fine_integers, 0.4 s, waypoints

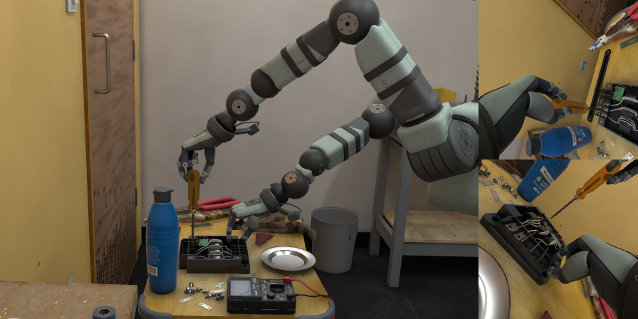R 523 265 31, 22 22 -95, 64 70 31, 7, tips 13 25 104, 13 51 106, 6 38 53, -9 36 46. L 548 381 210, -2 18 -98, -97 -24 -2, 16, tips 13 -25 104, 20 -51 105, 4 -55 105, -9 -36 47. Camera -260 1230 566, 61 -75 -26, -77 -63 3
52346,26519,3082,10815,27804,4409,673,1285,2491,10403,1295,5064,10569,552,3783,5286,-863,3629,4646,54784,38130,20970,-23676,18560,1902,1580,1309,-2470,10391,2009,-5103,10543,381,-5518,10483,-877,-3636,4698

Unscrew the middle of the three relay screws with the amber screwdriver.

52364,26500,2787,10810,27813,4398,0,1545,4487,9706,1785,2617,9396,549,3784,5274,-861,3633,4638,54451,38539,20877,-12911,26740,689,77,1198,-4168,9797,1935,-4727,10437,417,-4197,9932,-876,-3643,4700
